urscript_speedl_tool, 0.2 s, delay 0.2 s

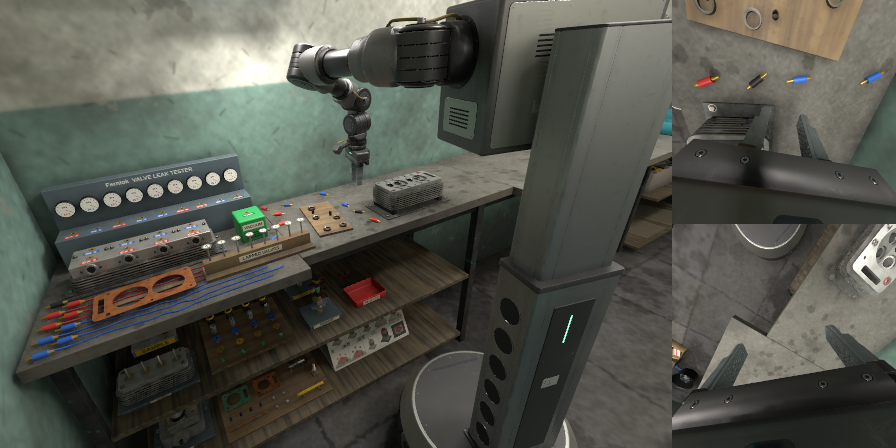R 575 238 1226, 0 100 0, -97 0 25, 110. L 50 425 1194, -4 100 8, -35 -9 93, 38. Base. Camera 1341, -3 45 89, 100 6 0

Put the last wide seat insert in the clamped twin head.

speedl(in_tool([0.000, 0.000, 0.000, 0.00, 0.00, 0.00]), a=5) # right
rq_move(0) # right
speedl(in_tool([0.217, 0.050, 0.066, 0.14, 0.01, 0.18]), a=5) # left
rq_move(166) # left
set_base([0.000, 0.000, 0.00])
